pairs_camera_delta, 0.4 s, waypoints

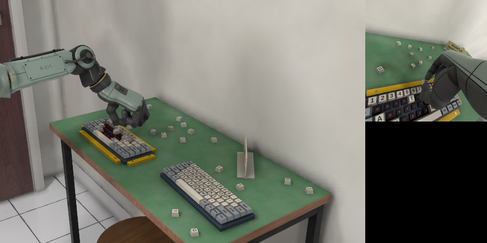R -159 17 1446, 0 84 55, 100 3 -5, 2, tips 22 40 129, 24 70 130, 8 53 79, -14 50 70. Base. Camera 650, 1 -91 -41

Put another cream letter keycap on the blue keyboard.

position x=-45 y=-11 z=+24 rotation rx=+0.9 ry=-15.6 rz=-6.6 grip=-2 thumb thumb_x=+0 thumb_y=+3 thumb_z=-2 index index_x=+0 index_y=-3 index_z=-2 middle middle_x=+0 middle_y=+0 middle_z=+0 ring ring_x=+0 ring_y=-1 ring_z=+1 | base forward=+0 left=+0 turn_left=+0.0
